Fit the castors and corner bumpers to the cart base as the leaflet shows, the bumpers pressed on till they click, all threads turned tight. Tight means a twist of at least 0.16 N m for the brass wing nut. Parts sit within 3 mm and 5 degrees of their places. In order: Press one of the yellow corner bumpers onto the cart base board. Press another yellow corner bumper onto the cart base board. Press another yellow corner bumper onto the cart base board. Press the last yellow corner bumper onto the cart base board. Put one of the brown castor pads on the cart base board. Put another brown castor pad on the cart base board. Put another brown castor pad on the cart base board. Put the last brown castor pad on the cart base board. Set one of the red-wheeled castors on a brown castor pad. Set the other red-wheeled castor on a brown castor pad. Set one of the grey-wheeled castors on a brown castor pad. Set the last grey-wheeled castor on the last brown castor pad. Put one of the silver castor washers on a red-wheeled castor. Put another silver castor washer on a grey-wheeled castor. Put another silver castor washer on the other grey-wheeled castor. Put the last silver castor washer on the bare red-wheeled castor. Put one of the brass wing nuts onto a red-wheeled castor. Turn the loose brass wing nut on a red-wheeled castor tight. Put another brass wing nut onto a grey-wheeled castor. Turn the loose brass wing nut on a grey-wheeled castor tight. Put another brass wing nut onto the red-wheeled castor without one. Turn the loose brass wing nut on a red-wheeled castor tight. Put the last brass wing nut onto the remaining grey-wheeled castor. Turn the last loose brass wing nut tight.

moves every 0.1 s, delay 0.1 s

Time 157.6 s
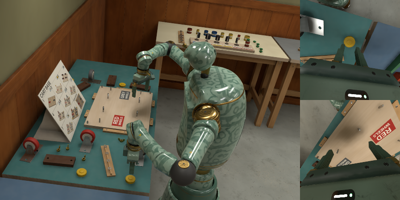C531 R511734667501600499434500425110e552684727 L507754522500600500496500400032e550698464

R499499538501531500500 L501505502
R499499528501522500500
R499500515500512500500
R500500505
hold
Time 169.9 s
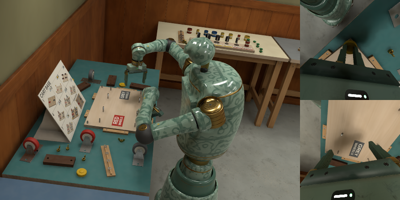C531 R502734692500600499411500455110e551686745 L522762615499600500417499444020e518719544

L500499499
hold
hold
L500499500501500499511
hold
hold
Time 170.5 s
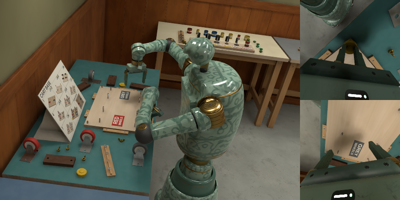C531 R502734692500600499411500455110e551686745 L522762615500600500417500444031e518719544

L501500500500500500500
hold
hold
hold
L500487500e497492501
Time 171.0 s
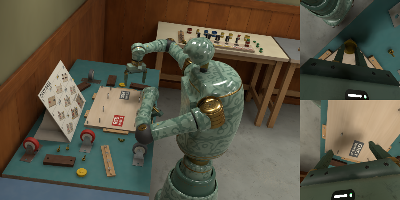C531 R502734692501600499411500455110e551686745 L522762615500600500417500444031e518719544

L500477499e493483501
L500481499e494485501
hold
hold
L501500500
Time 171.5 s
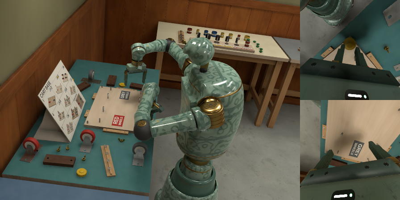C531 R502734692501600499411500455110e551686745 L522755615500600500417500444031e516714544

B500499499
B500493490
B500483474
B499471456
B498463443
B498459438
